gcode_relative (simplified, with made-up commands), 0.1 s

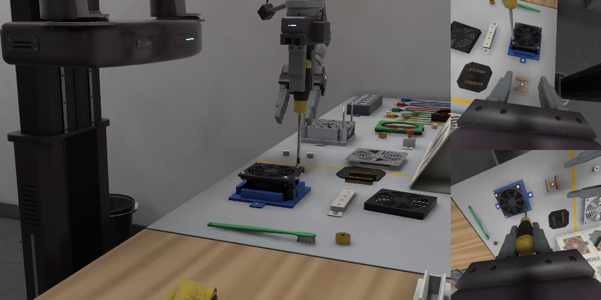R 426 -9 1032, -1 -1 -100, 14 99 -1, 30. L 372 128 942, 1 -67 -74, -100 0 -1, 55. Base. Camera 731 -1068 1163, -39 89 -23, 92 40 0

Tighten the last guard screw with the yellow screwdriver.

T1 G91 G1 X-0.1 Y0.0 Z0.0 A0.1 B-0.4 C-12.3 S0.0
